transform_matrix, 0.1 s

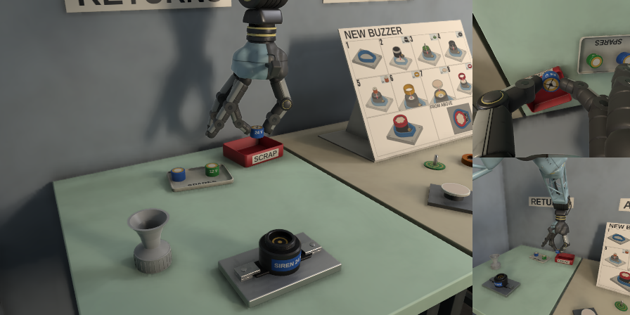R 810 -170 104, 0 5 -100, 22 97 5, 24, tips 0 -25 175, 30 105 172, 0 22 177, -30 94 176. Camera 90 199 374, 84 -37 -39, -41 -91 -2
matrix: -0.976 0.219 0.003 0.810 0.219 0.975 0.046 -0.170 0.007 0.046 -0.999 0.104; gripper: 0.024; thumb: 0.000 -0.025 0.175; index: 0.030 0.105 0.172; middle: 0.000 0.022 0.177; ring: -0.030 0.094 0.176

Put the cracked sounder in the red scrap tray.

matrix: -0.968 0.252 0.020 0.854 0.253 0.967 0.038 -0.187 -0.010 0.042 -0.999 0.098; gripper: 0.009; thumb: 0.000 0.002 0.163; index: 0.030 0.108 0.170; middle: 0.000 -0.018 0.156
